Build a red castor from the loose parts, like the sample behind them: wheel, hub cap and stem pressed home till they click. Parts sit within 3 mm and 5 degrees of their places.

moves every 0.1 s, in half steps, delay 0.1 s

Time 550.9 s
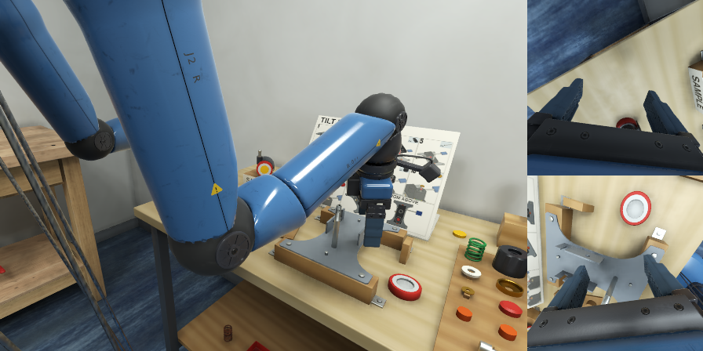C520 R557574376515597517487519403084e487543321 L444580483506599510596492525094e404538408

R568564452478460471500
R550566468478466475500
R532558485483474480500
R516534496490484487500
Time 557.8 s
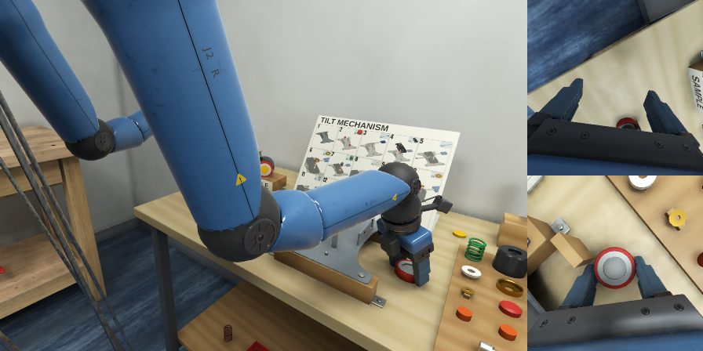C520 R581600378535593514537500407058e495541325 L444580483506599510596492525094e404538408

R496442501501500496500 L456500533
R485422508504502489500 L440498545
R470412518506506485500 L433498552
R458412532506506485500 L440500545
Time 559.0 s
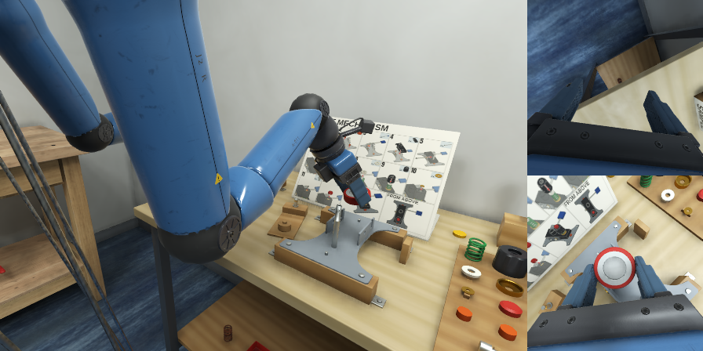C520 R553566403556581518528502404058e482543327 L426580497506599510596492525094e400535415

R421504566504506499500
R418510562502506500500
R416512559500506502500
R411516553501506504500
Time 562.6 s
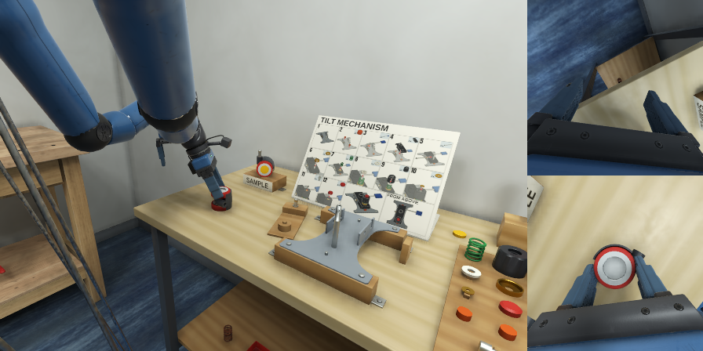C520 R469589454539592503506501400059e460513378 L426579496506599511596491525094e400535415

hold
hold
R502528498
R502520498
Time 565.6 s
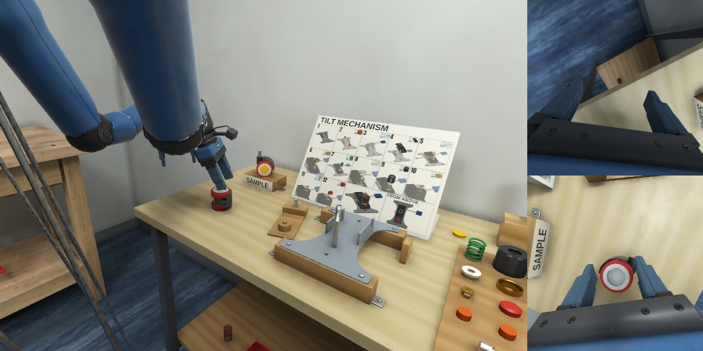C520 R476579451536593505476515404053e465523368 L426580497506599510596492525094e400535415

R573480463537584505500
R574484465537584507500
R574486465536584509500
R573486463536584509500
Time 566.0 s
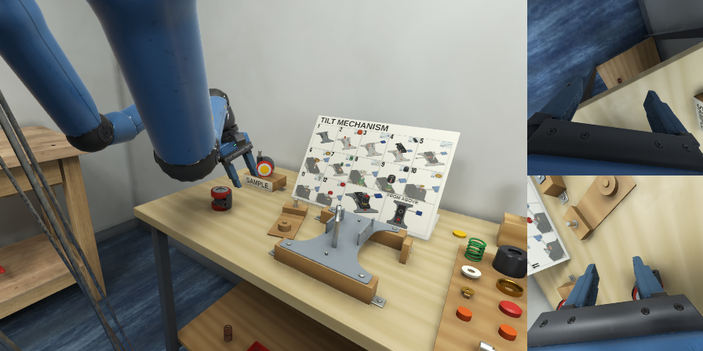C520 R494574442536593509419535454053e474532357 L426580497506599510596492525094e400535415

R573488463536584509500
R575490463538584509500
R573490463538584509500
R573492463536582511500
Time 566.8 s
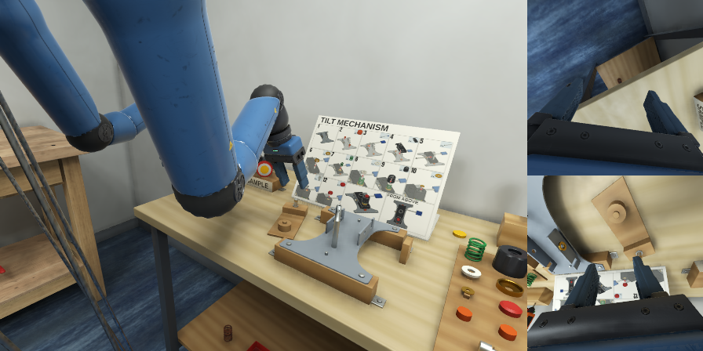C520 R527570426535592516439509579053e484538342 L426580497506599510596492525094e400535415

R572494465539582515500
R571494463537582517500
R573496463537582519500
R574496465537582519500
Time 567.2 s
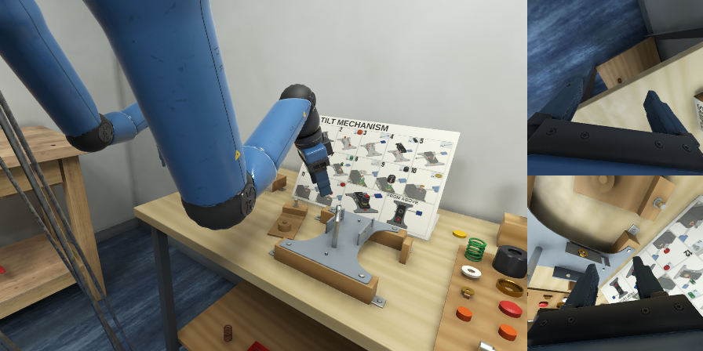C520 R541569419535592520490482598053e487539339 L426580497506599510596492525094e400535415

R572494465537582521500
R572494465537580521500
R572494465537580521500
R572496465538582523500
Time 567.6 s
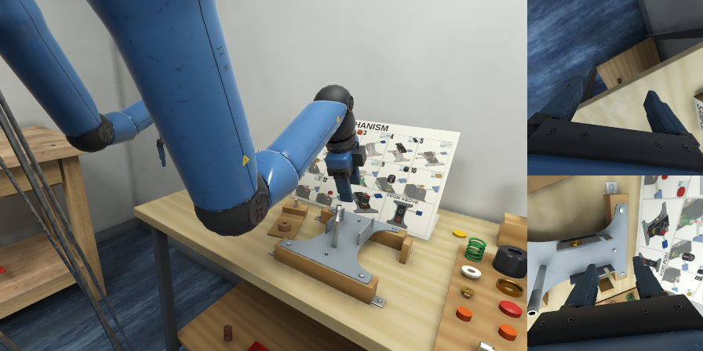C520 R557568411534591525552460575053e492539335 L426580497506599510596492525094e400535415

R570496466538580525500
R570494466538580525500
R572492465538580527500
R572494465538578527500
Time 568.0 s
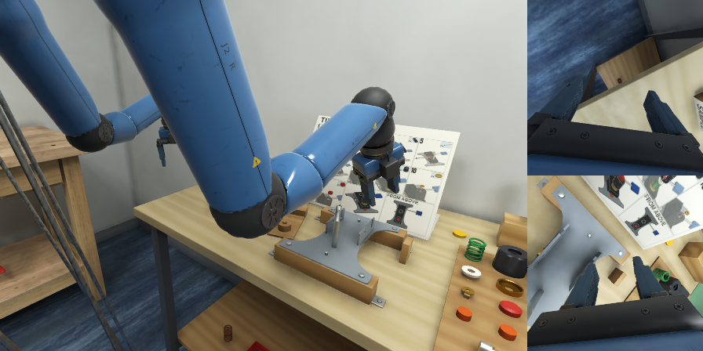C520 R573567403534589530590460517053e497538333 L426580497506599510596492525094e400535415

R570494466539578529500
R568494468537576529500
R560494471532566526500
R547494477527554520500
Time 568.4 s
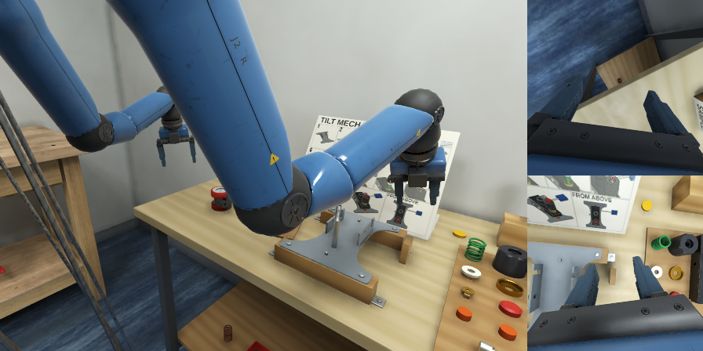C520 R591566395534587536585488448053e507535332 L426580497506599510596492525094e400535415

R524496486516530512500
R507498495505510503500
hold
hold
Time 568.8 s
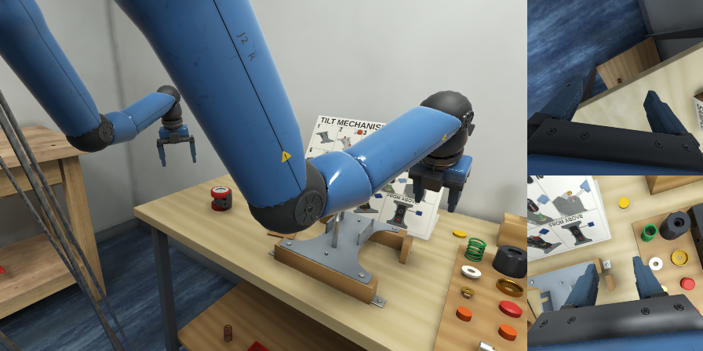C520 R596565393535586538573501432053e508535331 L426580497506599510596492525094e400535415

hold
hold
B500497501
B500489506
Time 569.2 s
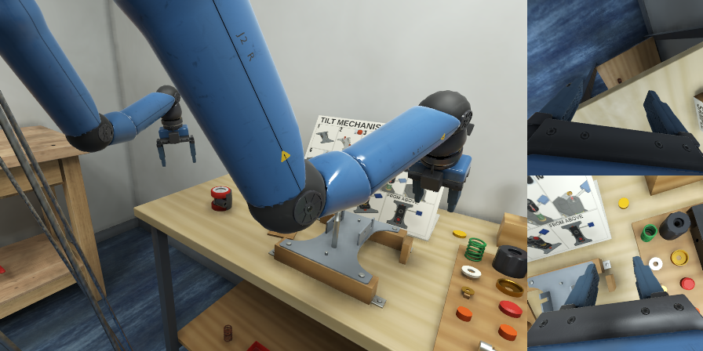C520 R595565393535586538573500432053e508535331 L426580497506599510596492525094e400535415

B501478513
B502467520
B503457525
B504450529
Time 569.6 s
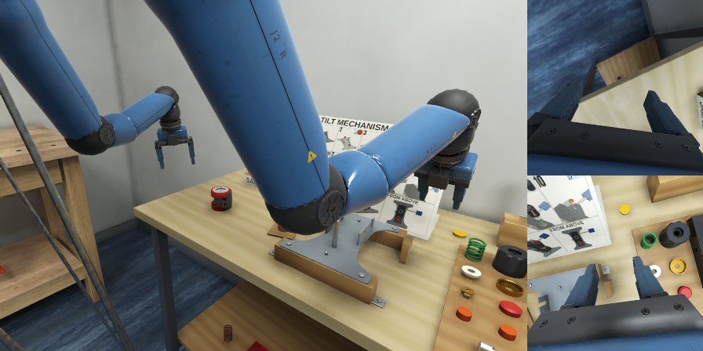C520 R600564395533586539576500435053e515535330 L427580491506599510595491530094e404535410

B505445532
B505443534
B505443534
B505445533
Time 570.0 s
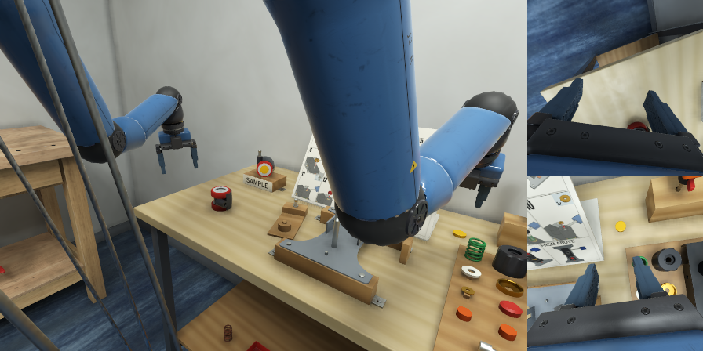C520 R617565400528586543583500445053e540535326 L433580476504599511591492540094e420535392

B505448531
B504454528
B503463522
B502473516
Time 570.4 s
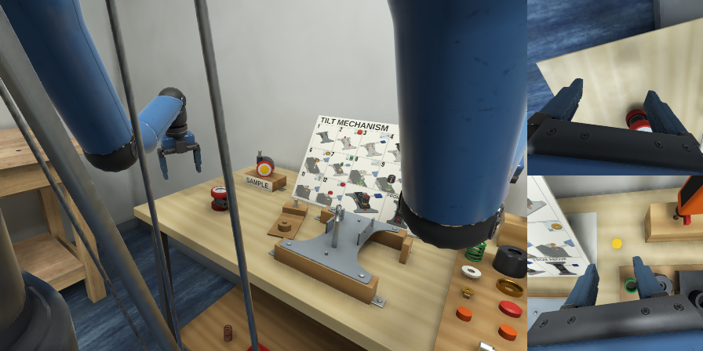C520 R628565406524586545588501452053e557535325 L438579466503599512587492548094e432535380

B501483510
hold
hold
hold
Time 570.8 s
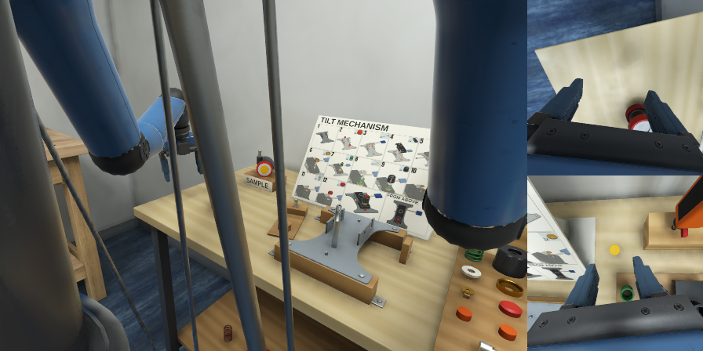C520 R630565407524586546588500453053e561535325 L439580464503599512586492550094e435535378

hold
hold
hold
hold
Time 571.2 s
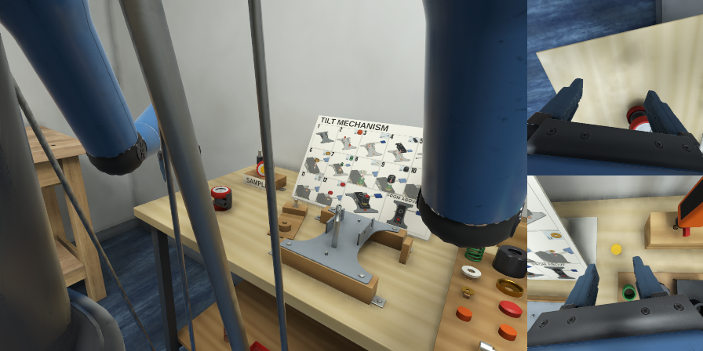C520 R629565407524586546588500453053e561535325 L439580464503599512586492550094e434535378

hold
hold
R498502502 L498500500500496498494
R503518510498496500500 L500500502495474495500
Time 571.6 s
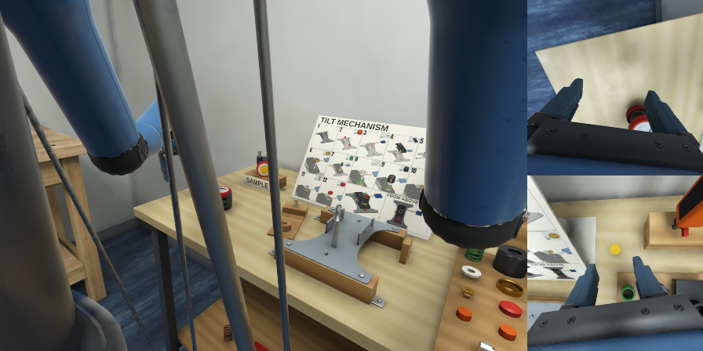C520 R629565407524586546588500453053e561535325 L439580464503599512586491550094e434535378

R509536521498492500500 L505500503493448491500
R513554532498488500500 L505500507490432487500
R514564540496486503500 L505500507488424486500
R512568541496486503500 L503500508486418486500
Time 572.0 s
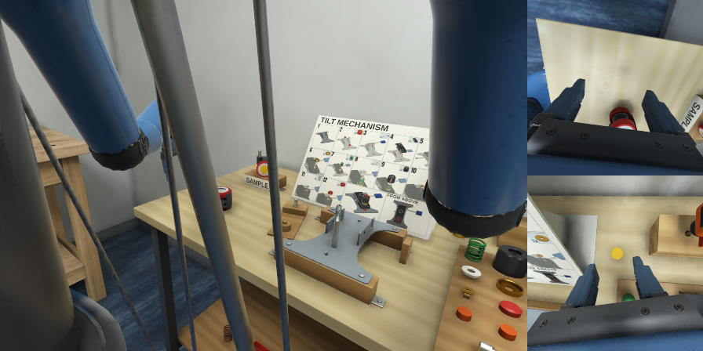C520 R632576414519587545592500461053e565531330 L440580465508599507551490585088e434533382

R509566535496486501500 L503500508484418488500
R503556524498488500500 L503500506482418488500
R502542514498492500500 L503498506480420491500
R501522506 L505498505479420493500
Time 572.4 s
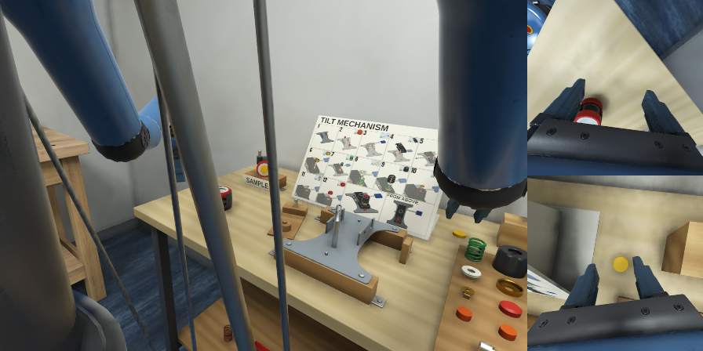C520 R633588420515588545595500469053e569527335 L440580467514599501499499600088e433531386

R500506502500498500500 L505498507479418493500
L505500507479420493500
L503500508477420495500
L503498506473420498500
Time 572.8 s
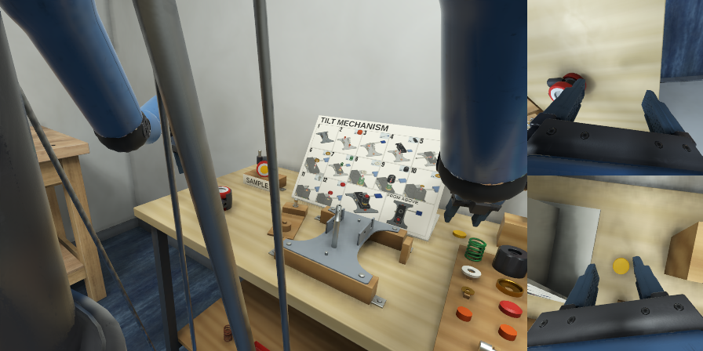C520 R633590420514588545595500470053e571526336 L441580468520598495442516580088e432528391

L503498506474420500500
L503500508472422500500
L503500508470422500500
L505498507470422502500
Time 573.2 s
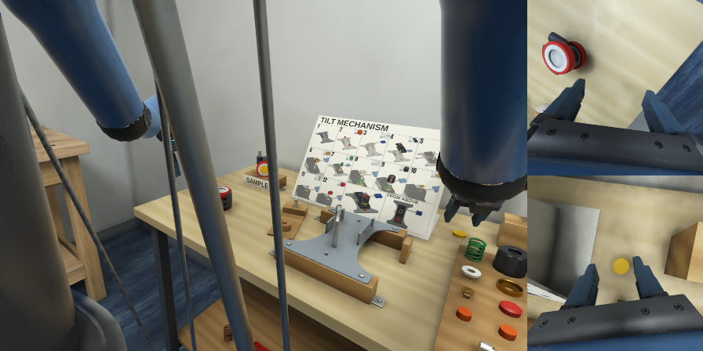C520 R633590420514588545595500470053e571526336 L442580470527595487406529519088e430522398

L505498505468422505500
L503498506468422505500
L503498508467424507500
L503498508465426507500
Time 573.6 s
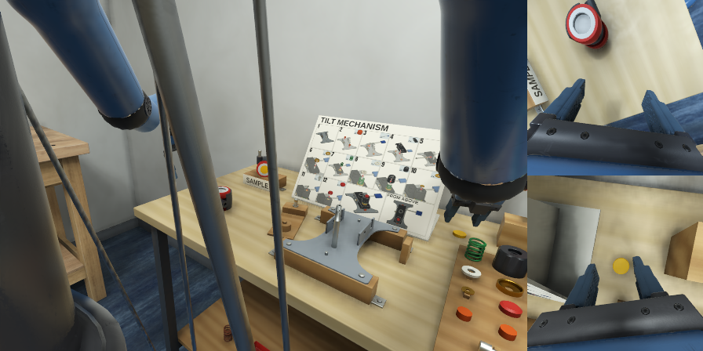C520 R633590420514588545595500470053e571526336 L443580471533593481412522457088e429517403

L503498508465426509500
L503500506467436509500
L503498506473450508500
L503498504486470504500
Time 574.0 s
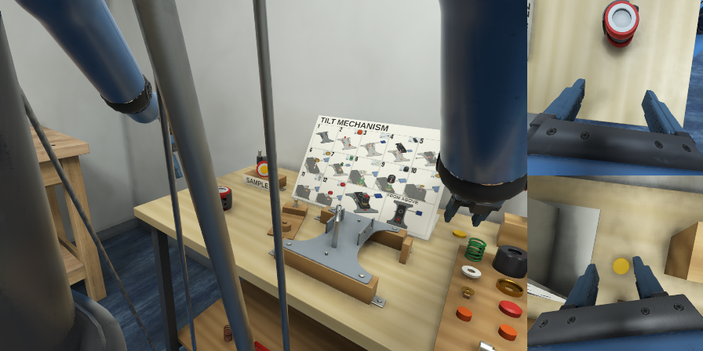C520 R633590420514588545595500470053e571526336 L444580473537590476439504421088e428511408

L500498500496490501500
L500500498
hold
R500502502
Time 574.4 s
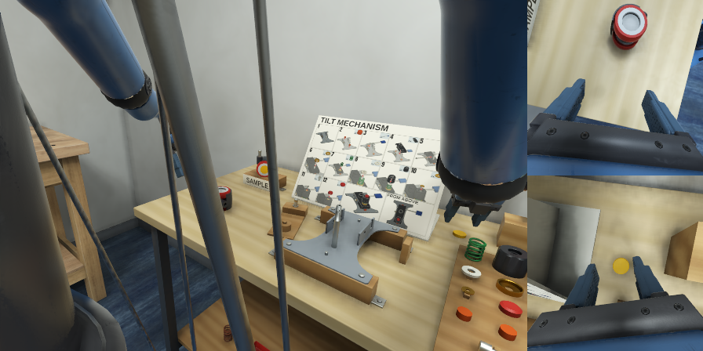C520 R633590420514588545595500470053e571526336 L444580473538589475446500416088e427509410

R503518510
R506536515
R506540511
R501532504
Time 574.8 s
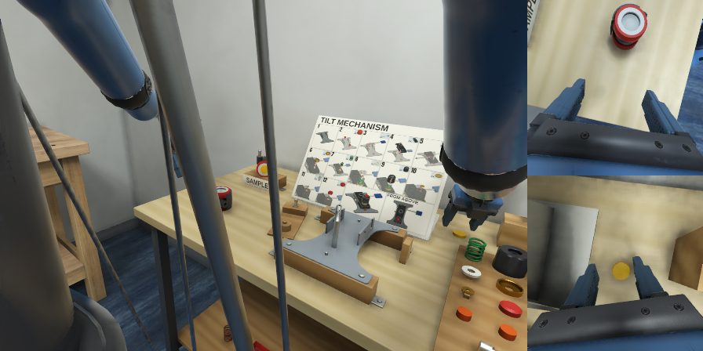C520 R634595422514588545595500470053e573523339 L444580473538589475446500416088e427509410

R500518500
hold
hold
R498498498500500500460
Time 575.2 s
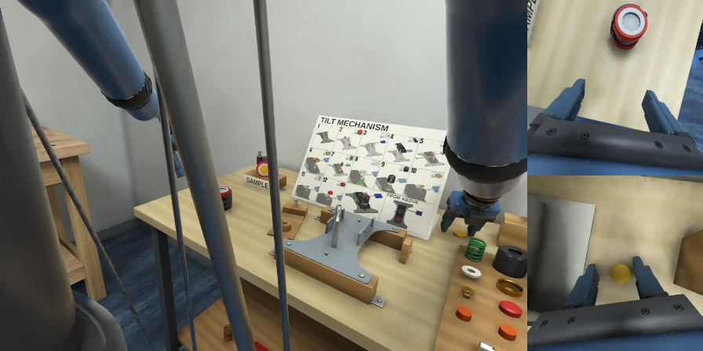C520 R634599423514588545595500470053e574521341 L444580473538589475446500416088e427509410

R500500500500500500460
R500502500500500500460
hold
R500500500500500500460
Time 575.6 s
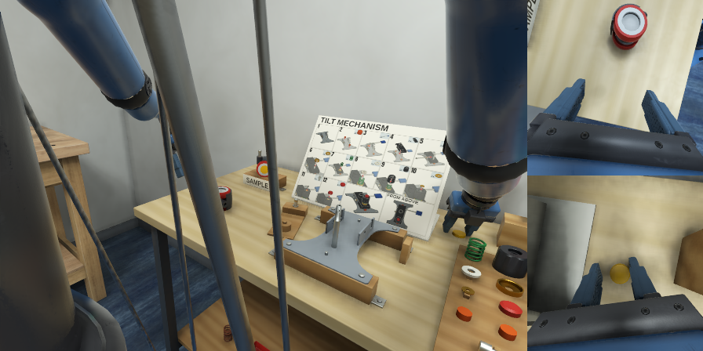C520 R634599423514588545595500470035e574521341 L444580473538589475446500416088e427509410

R500498500500500500470
hold
hold
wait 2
R497472496
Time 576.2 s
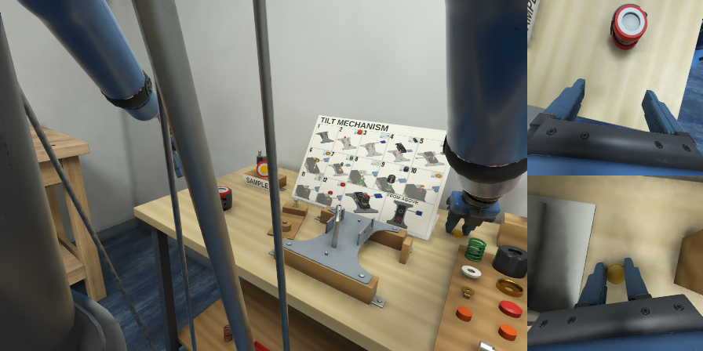C520 R634599423514588545595500470029e574521341 L444580473538589475446500416088e427509410

R494444489502496500500
R484428472502490502500
R468420458503484504500
R448420461503482504500
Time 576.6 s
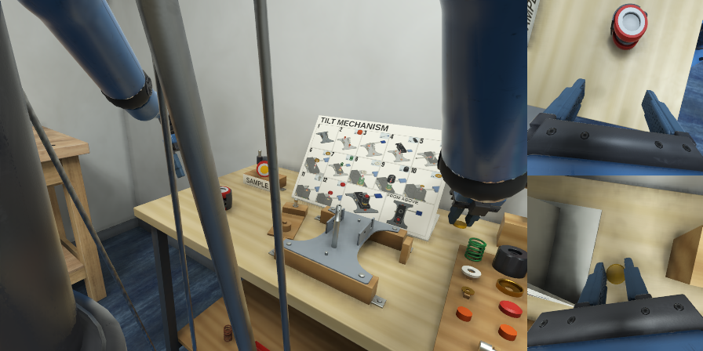C520 R632589420512588546596500473029e570526336 L444580473538589475446500416088e427509410

R429428472502482502500
R411440487502480502500
R401456500503480504500
R395470513503480504500
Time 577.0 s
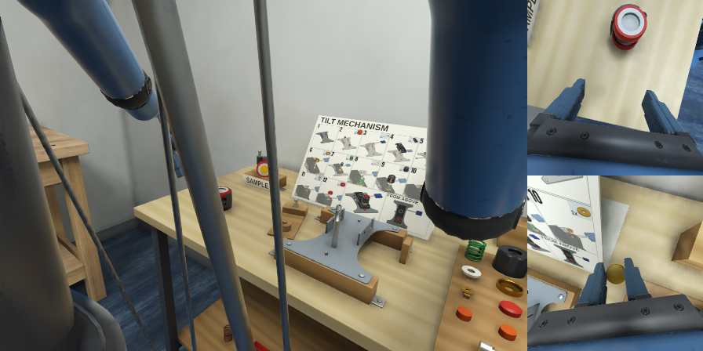C520 R618573414505587549599502487029e561534327 L444580473538589475446500416088e427509410

R394478522502480502500
R395486526502482502500
R393494530502482502500
R393498532502482502500
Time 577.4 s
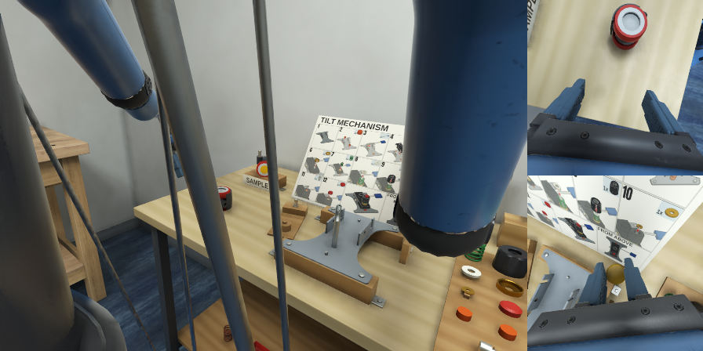C520 R592568418496586551600503503029e550538325 L444580473538589475446500416088e427509410

R395500531502482502500
R398504533502482500500
R398506535502482500500
R398508535500482500500
